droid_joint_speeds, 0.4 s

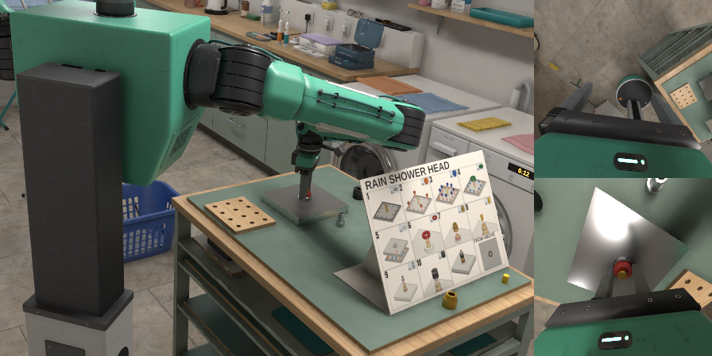R joints 63 51 -87 95 -109 74 137, 573 -310 65, 0 0 -100, -100 2 0, 33. L joints 104 50 -92 96 -80 97 -134, 610 294 406, 0 0 -100, 0 -100 0, 110. Torso joints 852. Base. Camera -1070 -595 837, 89 22 -41, 27 -96 7

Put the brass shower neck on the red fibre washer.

[0.01, 0.01, 0.01, 0.03, 0.00, 0.02, 0.01, 0.56, 0.00, 0.00, 0.00, 0.00, 0.00, 0.00, 0.00, 0.00, 0.000, 0.000, 0.000, 0.000]
